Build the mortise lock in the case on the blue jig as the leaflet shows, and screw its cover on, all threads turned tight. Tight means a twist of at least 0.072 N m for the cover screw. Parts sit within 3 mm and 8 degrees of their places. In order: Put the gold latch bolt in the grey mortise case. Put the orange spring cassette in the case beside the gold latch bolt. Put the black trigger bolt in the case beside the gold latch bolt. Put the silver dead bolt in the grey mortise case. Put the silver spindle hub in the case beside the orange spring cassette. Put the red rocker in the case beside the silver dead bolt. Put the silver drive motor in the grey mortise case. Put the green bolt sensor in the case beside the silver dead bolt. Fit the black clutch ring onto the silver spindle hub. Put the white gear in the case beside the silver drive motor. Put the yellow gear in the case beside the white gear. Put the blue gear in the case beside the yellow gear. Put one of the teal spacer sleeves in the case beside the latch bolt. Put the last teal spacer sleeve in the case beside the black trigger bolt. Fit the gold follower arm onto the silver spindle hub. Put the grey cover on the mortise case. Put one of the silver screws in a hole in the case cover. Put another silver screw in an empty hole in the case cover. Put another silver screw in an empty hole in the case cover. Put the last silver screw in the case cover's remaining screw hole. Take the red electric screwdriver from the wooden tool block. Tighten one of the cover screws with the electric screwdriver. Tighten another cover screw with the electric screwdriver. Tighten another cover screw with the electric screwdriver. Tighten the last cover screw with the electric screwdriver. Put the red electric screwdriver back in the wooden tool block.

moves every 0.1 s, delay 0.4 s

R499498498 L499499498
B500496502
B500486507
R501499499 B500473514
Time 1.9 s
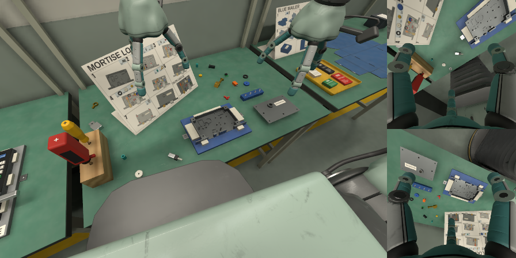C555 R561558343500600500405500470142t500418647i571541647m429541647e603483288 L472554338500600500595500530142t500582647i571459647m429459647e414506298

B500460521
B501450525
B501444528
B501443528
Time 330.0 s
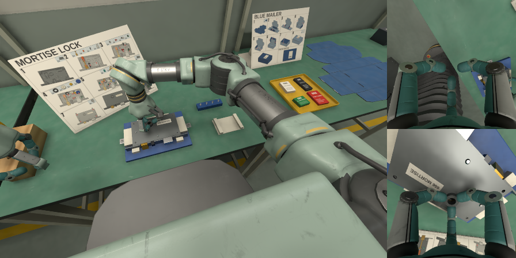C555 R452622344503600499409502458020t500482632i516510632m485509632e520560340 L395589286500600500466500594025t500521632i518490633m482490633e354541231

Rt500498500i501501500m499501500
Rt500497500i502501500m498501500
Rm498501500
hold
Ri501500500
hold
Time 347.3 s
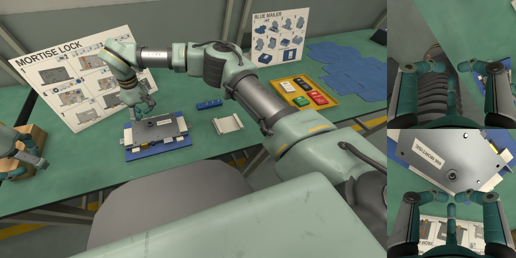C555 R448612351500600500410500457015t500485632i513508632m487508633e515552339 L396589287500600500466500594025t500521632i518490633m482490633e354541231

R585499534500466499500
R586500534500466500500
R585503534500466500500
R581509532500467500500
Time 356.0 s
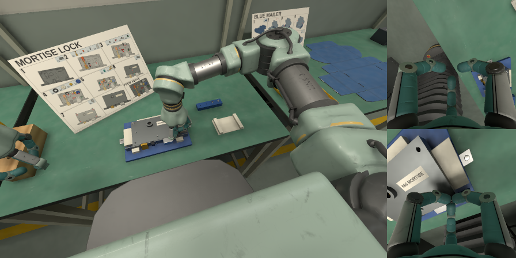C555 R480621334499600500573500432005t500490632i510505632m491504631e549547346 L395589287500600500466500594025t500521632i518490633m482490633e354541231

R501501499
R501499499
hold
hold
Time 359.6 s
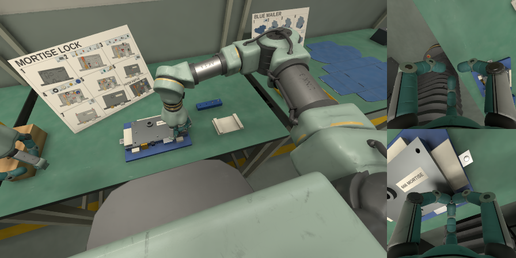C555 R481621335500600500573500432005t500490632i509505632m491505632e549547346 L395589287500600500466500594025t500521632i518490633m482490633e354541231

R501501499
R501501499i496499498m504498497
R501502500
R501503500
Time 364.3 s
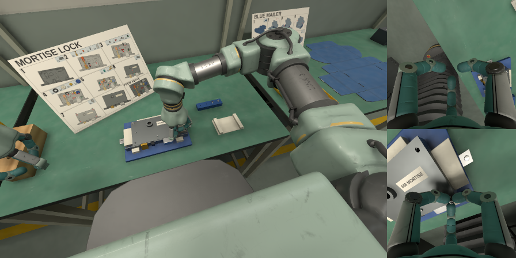C555 R481620334500600500573500432008t500488632i511505632m489505632e549546345 L395589287500600500466500594025t500521632i518490633m482490633e354541231

hold
hold
hold
hold
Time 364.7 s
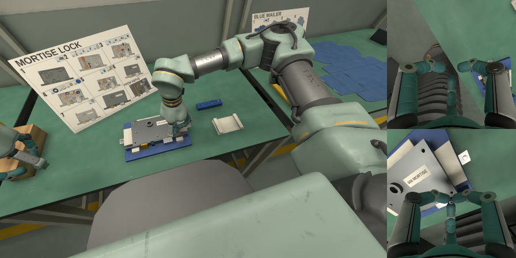C555 R480616334499600500573500432008t500488632i511505632m489505632e549543345 L395589287500600500466500594025t500521632i518490633m482490633e354541231

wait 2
R501501499
R501503499
R501506499
R501507499
R501508499
R501508499
R501507499
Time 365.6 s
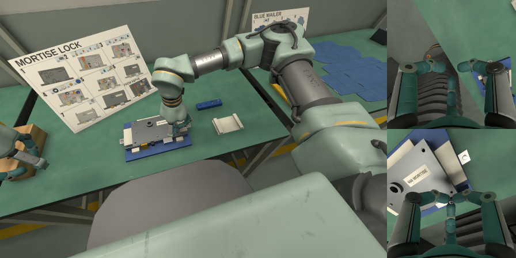C555 R480616334499600500573500432008t500488632i511505632m489505632e549544345 L395589287500600500466500594025t500521632i518490633m482490633e354541231

R501505499
hold
R501501500
hold
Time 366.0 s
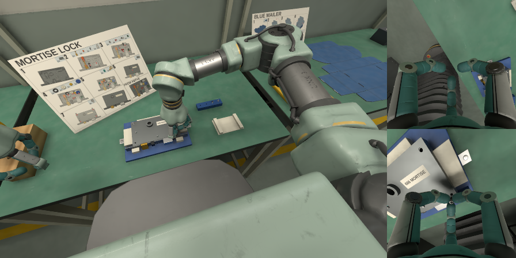C555 R480618334500600500573500432008t500488632i511505632m489505632e549545346 L395589287500600500466500594025t500521632i518490633m482490633e354541231

hold
hold
hold
hold
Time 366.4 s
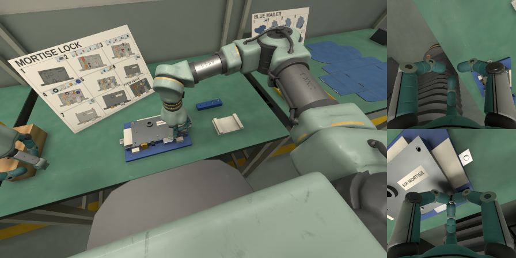C555 R480620334500600500573500432008t500488632i511505632m489505632e549546346 L395589287500600500466500594025t500521632i518490633m482490633e354541231

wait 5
R502498498
hold
R502499498
R501500499
hold
R501501499
R501501499
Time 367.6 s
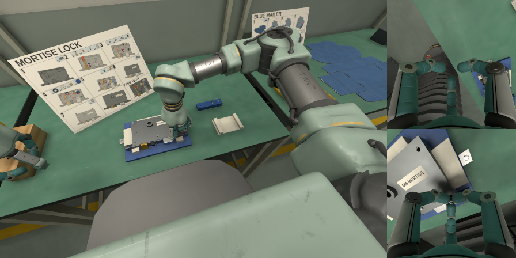C555 R481620334500600500573500432008t500488632i511505632m489505632e549546346 L395589287500600500466500594025t500521632i518490633m482490633e354541231

R501501499
R501501499
R501501499
R501502499
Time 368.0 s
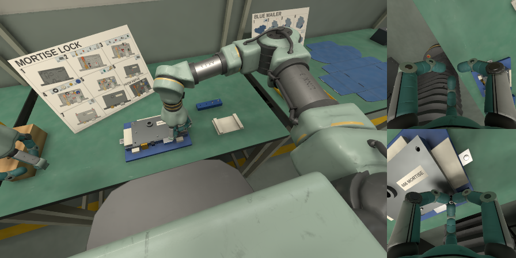C555 R481621334499600500573500432008t500488632i511505632m489505632e549547346 L395589287500600500466500594025t500521632i518490633m482490633e354541231

hold
R501502499
hold
hold
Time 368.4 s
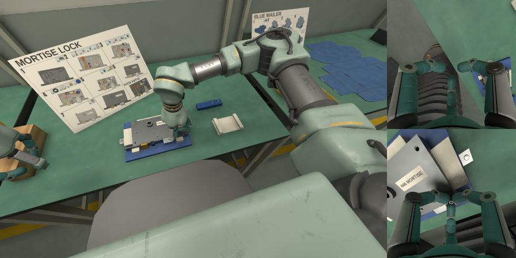C555 R480621334499600500573500432008t500488632i511505632m489505632e549547346 L395589287500600500466500594025t500521632i518490633m482490633e354541231

hold
hold
hold
hold
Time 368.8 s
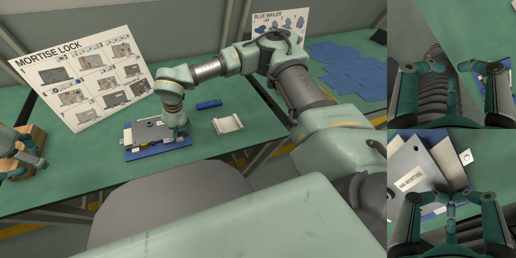C555 R480622334499600500573500432008t500488632i511505632m489505632e549548346 L395589287500600500466500594025t500521632i518490633m482490633e354541231

hold
Rt500497500i503502500m498502500
hold
hold
Rt500498500i501502500
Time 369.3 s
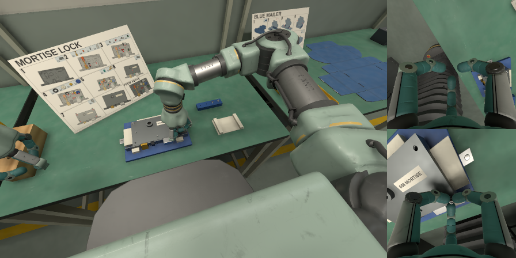C555 R480622334499600500573500432008t500488632i511505632m489505632e549548346 L395589287500600500466500594025t500521632i518490633m482490633e354541231

Ri501502501m499501501
Rt500499501
hold
hold
R502497500
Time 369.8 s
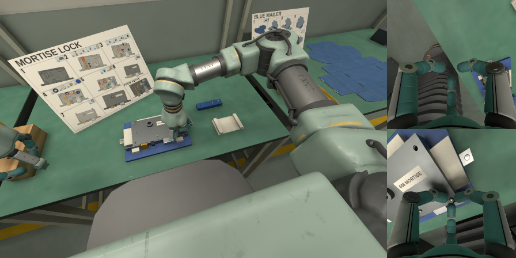C555 R480622334499600500573500432015t500484632i514507632m487507632e549548346 L395589287500600500466500594025t500521632i518490633m482490633e354541231

R502495500
R502491500
R501486499
R501482499
R501480499
R501483499
hold
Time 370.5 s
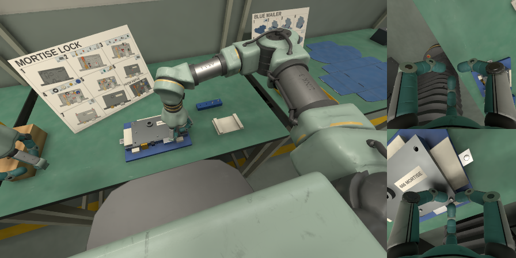C555 R481621334500600500573500432016t500484633i514508632m486508633e549547345 L395589287500600500466500594025t500521632i518490633m482490633e354541231

hold
hold
hold
hold
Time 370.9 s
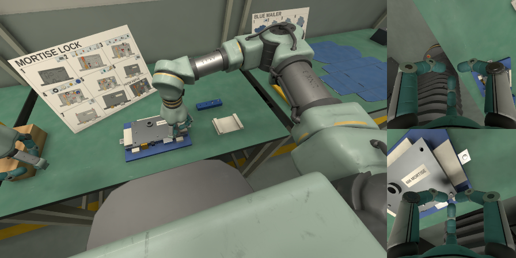C555 R481616334499600500573501432016t500484633i514508632m486508633e549544345 L395589287500600500466500594025t500521632i518490633m482490633e354541231

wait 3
R503494502t500501500i499500500
R508491508500501500500
R521488524500508500500
R536490541500516500500
R549493556500524500500
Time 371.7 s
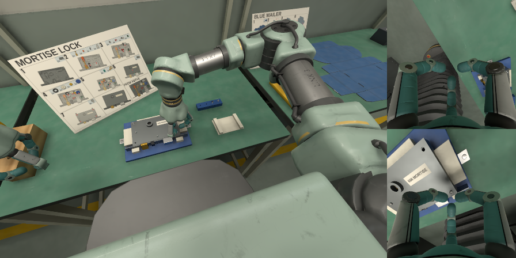C555 R481615334500600500573500432016t500484633i514508633m486508633e549543345 L395589287500600500466500594025t500521632i518490633m482490633e354541231

R557495565500529500500
R561497569500531500500
R562499571500532500500
R562503571501532500500
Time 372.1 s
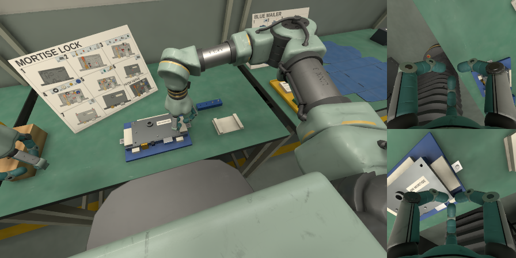C555 R486612341500600500567500426015t500485633i513508632m486508633e554541345 L395589287500600500466500594025t500521632i518490633m482490633e354541231

R560509568501530500500
R550521555501526499500
R537531540501520499500
R522532523
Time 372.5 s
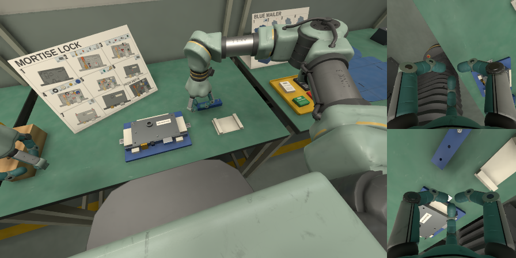C555 R505612364499600500538500407015t500485633i513508632m486508633e572542342 L395589286500600500466500594025t500521632i518490633m482490633e354541231

R511525511
hold
hold
hold
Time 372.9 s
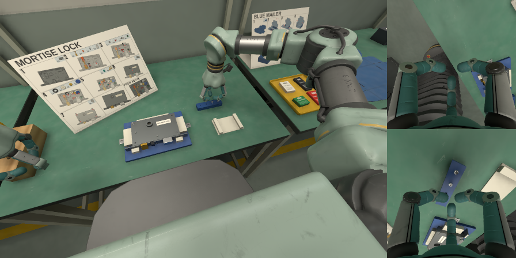C555 R517618378500600500516500401015t500485633i513508632m486508633e576545341 L395589286500600500466500594025t500521632i518490633m482490633e354541231

hold
hold
hold
hold
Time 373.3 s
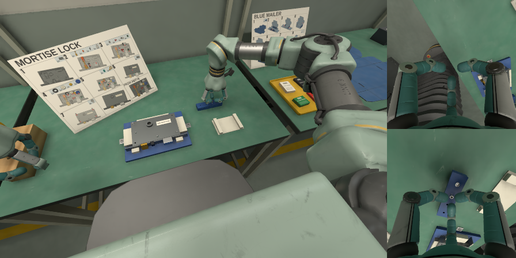C555 R519623380500600500513500401015t500485633i513508632m486508633e576549341 L395589286500600500466500594025t500521632i518490633m482490633e354541231

R500499499
hold
hold
R500499499
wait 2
R500500499
R500501498
R500503498500501501500
R501504499
R501505499
R501505499500500500500
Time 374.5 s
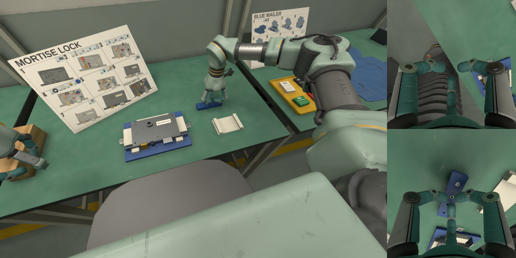C555 R519623380500600501513501401015t500485633i513508632m486508633e576549341 L395589286500600500466500594025t500521632i518490633m482490633e354541231

R501506499
R501506499
R501506499
hold
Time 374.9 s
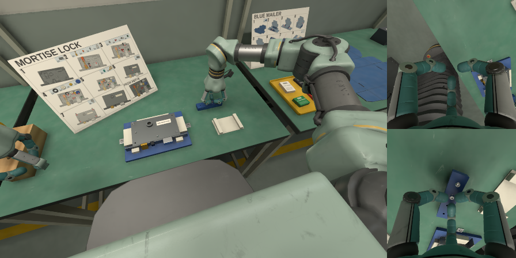C555 R518625380500600501512501401015t500485633i513508632m486508633e576550341 L395589286500600500466500594025t500521632i518490633m482490633e354541231

hold
R501499499
hold
hold
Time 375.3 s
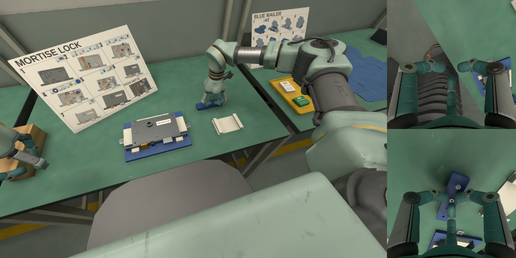C555 R519627380500600500513500401015t500485633i513508632m486508633e576551341 L395589286500600500466500594025t500521632i518490633m482490633e354541231

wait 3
Rt500505500i496497500m504498500
R501500499
Rt500505500i496497500m504498500
R501501499t500504500i496498500m504497500
Rt500500499i499499499m501499499
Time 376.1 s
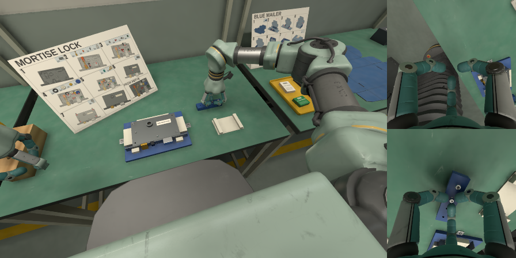C555 R519627380500600500513500401013t500486633i513507632m487508633e576551341 L395589286500600500467500594025t500521632i518490633m482490633e354541231

Rt500502498i496498497m504498497
Rt500502497i496498496m504498496
Ri496498497
Rt500502499m503498498
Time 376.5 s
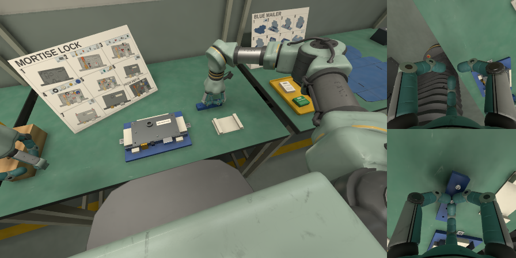C555 R519627380500600501513501401006t500490633i510505633m490506633e576551341 L395589287500600500466500594025t500521632i518490633m482490633e354541231

R500500499
hold
hold
R500494499
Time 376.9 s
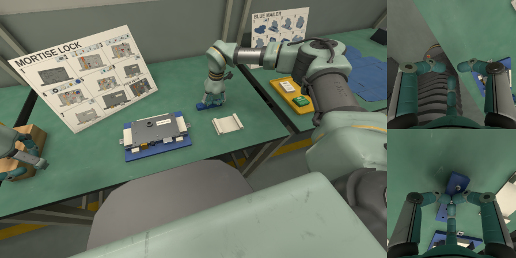C555 R519627380500600500513500401005t500490631i509505631m491505631e576551341 L395589287500600500466500594025t500521632i518490633m482490633e354541231

R499486499500499500500
R494468496500494500500
R485453491500488500500
R466454481500480500500
R446465470500473500500
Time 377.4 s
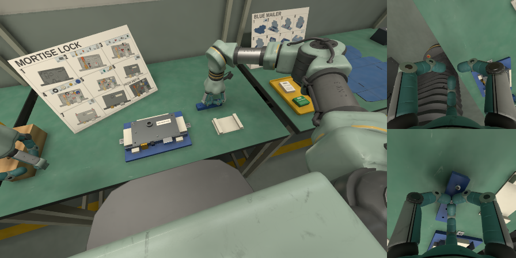C555 R518626380500600500513500401005t500489632i509505631m491505632e575551341 L395589286500600500466500594025t500521632i518490633m482490633e354541231

R431481463499469500500
R423491459499467500500
R421497458499467500500
R423500458500468501500
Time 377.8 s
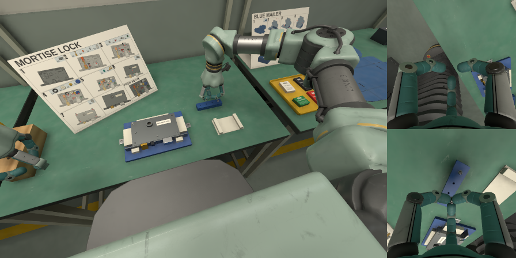C555 R513615377500600501525501403005t500489632i509505631m490505632e574545341 L395589286500600500466500594025t500521632i518490633m482490633e354541231

R432507462500472501500
R444514468500478501500
R463516478t500503498i497498499
R480515488
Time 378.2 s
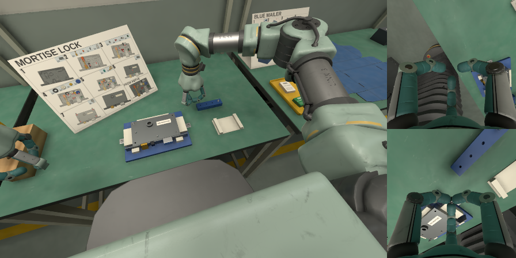C555 R491612366500600500555500416005t500489632i509505631m490505632e560541344 L395589286500600500466500594025t500521632i518490633m482490633e354541231

hold
R499504498
hold
hold
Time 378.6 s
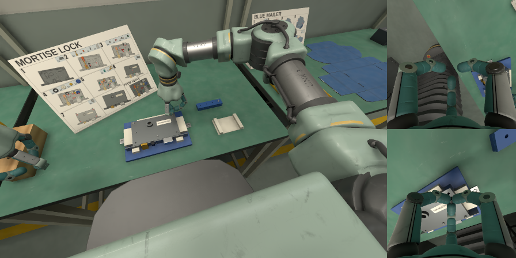C555 R475616357500600500572500431005t500490632i509505632m490505632e544543345 L395589286500600500466500594025t500521632i518490633m482490633e354541231

R501499499
hold
hold
hold
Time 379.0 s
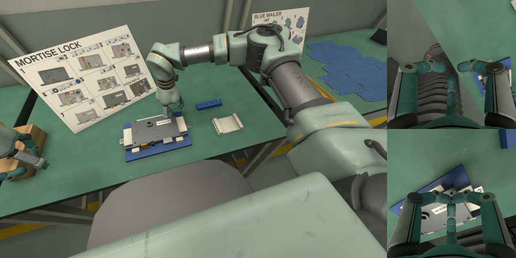C555 R473618356500600500573500431005t500490632i509505632m490505632e542545345 L395589286500600500467500594025t500521632i518490633m482490633e354541231

R502499500
hold
hold
R502499499
hold
hold
Ri496498497m503499499
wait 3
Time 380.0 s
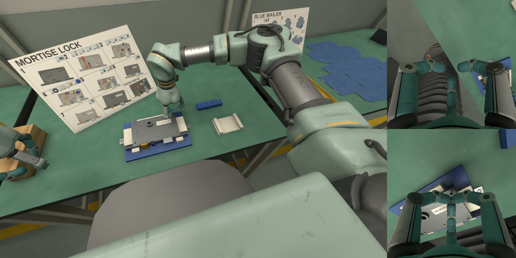C555 R474618356500600500573500431005t500490632i509505632m490505632e542545345 L395589286500600500466500594025t500521632i518490633m482490633e354541231

hold
hold
R501500501
R501501502
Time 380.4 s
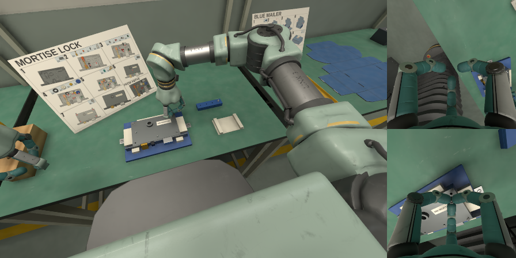C555 R474618356500600500573500431005t500490632i509505632m490506632e542545345 L395589286500600500466500594025t500521632i518490633m482490633e354541231

R501502502
R501503501
hold
R501502499
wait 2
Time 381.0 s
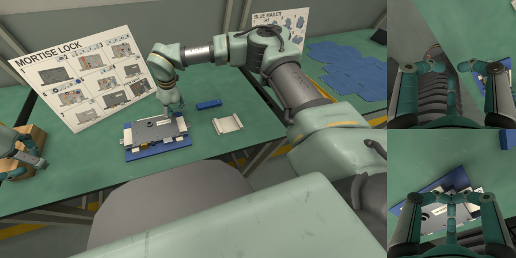C555 R474619357500600500573500431005t500490632i509505632m490506632e542545345 L395589286500600500466500594025t500521632i518490633m482490633e354541231

hold
hold
hold
hold
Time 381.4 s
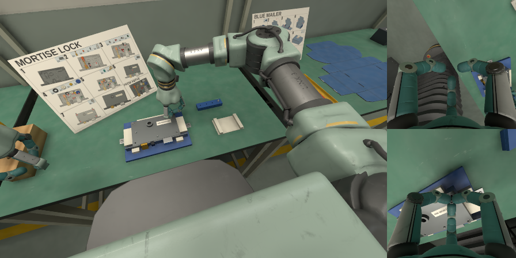C555 R474620357500600500573500431005t500490632i509505632m490506632e542546345 L395589286500600500466500594025t500521632i518490633m482490633e354541231

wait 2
Rt500502499m504498497
hold
R501499499
hold
R501500498
hold
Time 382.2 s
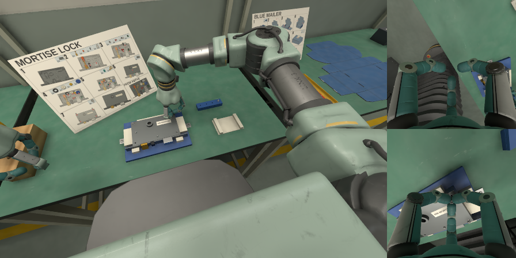C555 R474620357500600500573500431005t500490632i509505632m490506632e542546345 L395589286500600500466500594025t500521632i518490633m482490633e354541231

R502501499
R502501499
hold
R501501499
R501501499
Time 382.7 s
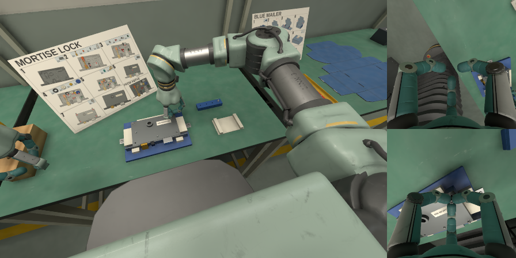C555 R473620357500600500573500431005t500490632i509505632m491506632e542546345 L395589286500600500466500594025t500521632i518490633m482490633e354541231

Rm503498498
R501501500
hold
R501501500
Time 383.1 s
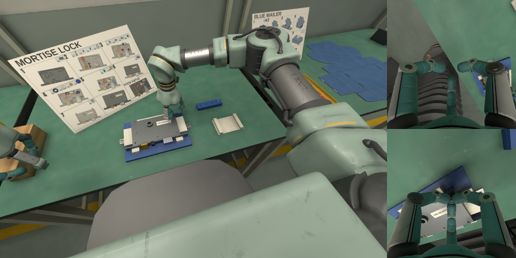C555 R474621356500600500573500431005t500490632i509505632m491506632e542546345 L395589286500600500466500594025t500521632i518490633m482490633e354541231

R501501499
R501502499
hold
R501502499
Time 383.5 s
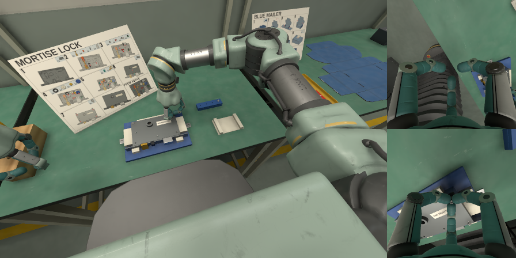C555 R474621357500600500573500431005t500490632i509505632m490505632e542547345 L395589286500600500466500594025t500521632i518490633m482490633e354541231

hold
hold
hold
Rt500502499i498498498m502499499
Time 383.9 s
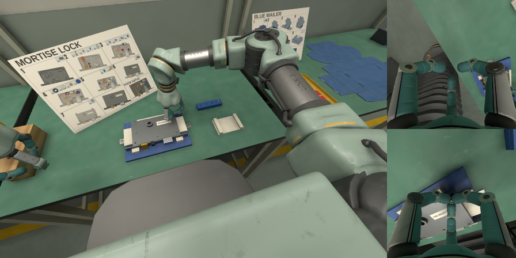C555 R474622357500600500573500431005t500490632i509505632m490505632e542548345 L395589286500600500466500594025t500521632i518490633m482490633e354541231

Rt500501500i499499500m501500500
Rt500499500i501500500m499500500
Rt500497500i502501500m498501500
Rt500496500i503502500m497502500
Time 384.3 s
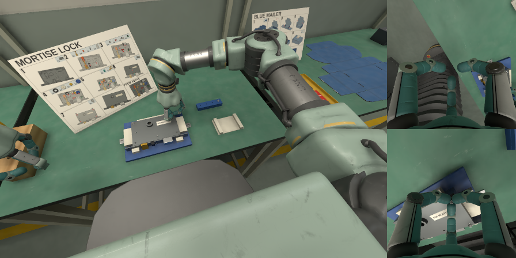C555 R473622357500600500573500431005t500490632i509505632m490505632e542548345 L395589286500600500466500594025t500521632i518490633m482490633e354541231

hold
Rm498501500
hold
Rt500499500
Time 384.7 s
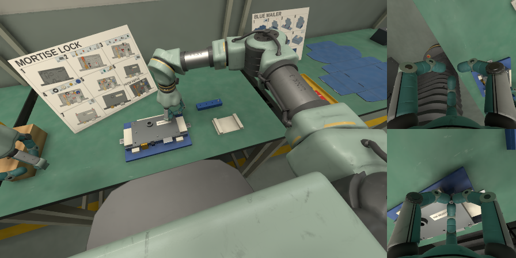C555 R473622357500600500573500431009t500487632i511506632m489506632e542548345 L395589287500600500466500594025t500521632i518490633m482490633e354541231

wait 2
R502497499
R502494499i501501500
R501488499
R501483499
R501480499t500500501i501500501m500500501
R501481499
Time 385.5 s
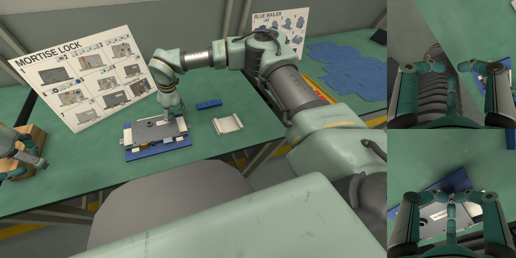C555 R474622357500600500573500431013t500485632i512507632m487507632e542548345 L395589286500600500466500594025t500521632i518490633m482490633e354541231

R501486499i500500501
Rt500499500
R501495500
hold
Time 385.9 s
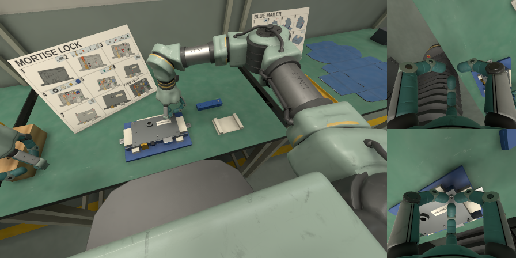C555 R474618356500600500573500431014t500485632i513507632m487507632e542545345 L395589286500600500466500594025t500521632i518490633m482490633e354541231

hold
hold
hold
hold
